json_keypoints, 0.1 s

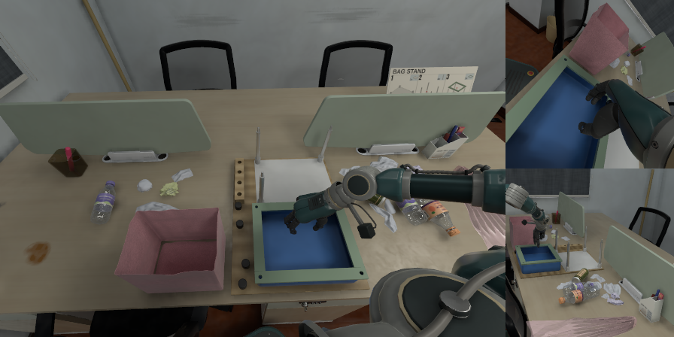R 314 -286 889, 0 -5 -100, 39 92 -5, 47, tips 15 16 124, 23 78 125, 6 78 126, -10 40 66, -21 39 59. Base. Head -24 49. Camera 121 -37 1470, 60 -26 -76, -41 -91 0
{"arm": {"points": [313.3, -279.4, 1009.2, 300.4, -316.4, 890.9, 326.8, -254.6, 887.8], "thumb": [14.8, 15.8, 124.5], "index": [23.4, 78.2, 125.3], "middle": [6.0, 78.3, 125.6], "ring": [-10.1, 40.0, 65.9], "little": [-21.0, 38.6, 59.3]}, "base": [0.0, 0.0, 0.000], "head": [-0.419, 0.854]}

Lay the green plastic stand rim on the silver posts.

{"arm": {"points": [306.0, -286.9, 995.7, 292.0, -323.9, 877.5, 317.6, -261.3, 874.3], "thumb": [14.9, 15.5, 124.5], "index": [23.4, 78.3, 125.3], "ring": [-10.2, 40.0, 65.6], "little": [-20.6, 38.4, 59.3]}, "base": [0.0, -0.2, 0.000]}
